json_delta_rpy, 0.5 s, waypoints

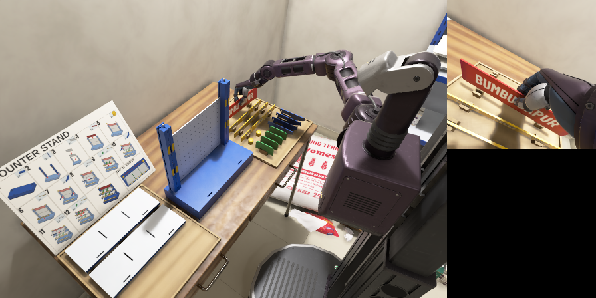R 540 -437 89, 6 27 -96, 97 -25 -1, 0, tips 13 33 104, 20 46 105, 5 45 105, -9 35 50, -18 34 45. Base. Camera 172 545 873, 29 -64 -72, -91 -41 0

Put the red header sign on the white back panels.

{"arm": {"position": {"x": 36.9, "y": 121.8, "z": 145.7}, "rotation": {"roll": -1.8, "pitch": -1.5, "yaw": 1.4}, "grip": 0.01, "thumb": {"thumb_x": 0.0, "thumb_y": 6.0, "thumb_z": -2.0}, "index": {"index_x": -0.1, "index_y": -2.0, "index_z": -1.0}, "middle": {"middle_x": -0.3, "middle_y": -3.1, "middle_z": -1.3}, "ring": {"ring_x": -0.2, "ring_y": 0.1, "ring_z": -0.1}, "little": {"little_x": 0.3, "little_y": 0.0, "little_z": -0.1}}}
